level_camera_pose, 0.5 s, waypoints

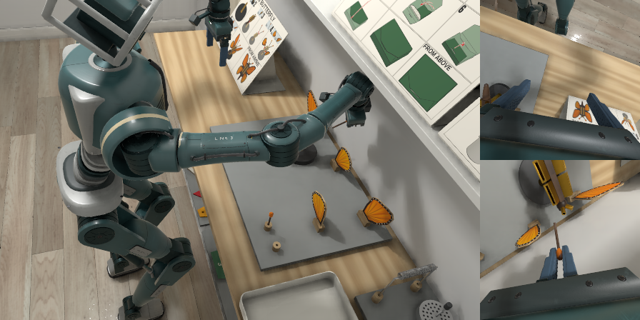R 420 787 932, 23 89 38, -9 -37 92, 11. L -5 723 1147, 0 100 0, -38 0 92, 110. Base. Camera 1003, 7 73 68, 99 -10 0
R605697483523589538491463592011 L499681537500600500462500592110 B500500500

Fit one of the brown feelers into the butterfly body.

R605699492524589538491463592001
